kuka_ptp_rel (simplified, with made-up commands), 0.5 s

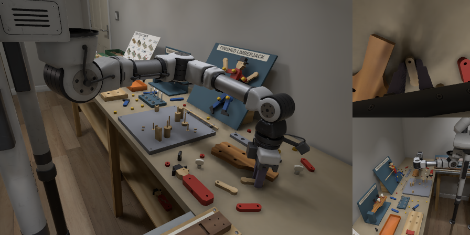R joints -24 88 94 105 94 86 133, 674 -238 15, 0 0 -100, -56 -83 0, 21. Torso joints 640. Base. Camera 222 -591 440, 41 81 -43, 90 -43 5

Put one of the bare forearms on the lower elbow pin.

PTP_REL {A1 -0.09, A2 1.28, A3 -1.51, A4 0.29, A5 -1.60, A6 1.13, A7 -0.06}
GRIP(0.4)
